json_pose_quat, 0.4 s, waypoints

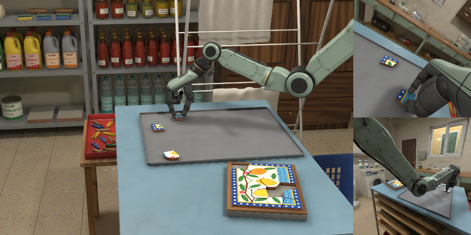R 770 117 32, -3 9 -100, 91 41 1, 8, tips 20 35 149, 22 73 151, 8 52 86, -13 48 76. Base. Camera 53 1732 758, 38 -84 -39, -91 -41 1
{"arm": {"position": [0.770, 0.117, 0.032], "rotation": [0.034, -0.543, -0.838, -0.029], "gripper": 0.008, "thumb": [0.020, 0.035, 0.149], "index": [0.022, 0.073, 0.151], "middle": [0.008, 0.052, 0.086], "ring": [-0.013, 0.048, 0.076]}, "base": [0.000, 0.000, 0.000]}

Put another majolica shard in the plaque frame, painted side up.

{"arm": {"position": [0.769, 0.116, 0.034], "rotation": [0.035, -0.543, -0.839, -0.028], "gripper": 0.000, "thumb": [0.022, 0.055, 0.143], "index": [0.024, 0.054, 0.144], "middle": [0.008, 0.052, 0.080], "ring": [-0.013, 0.049, 0.071]}}
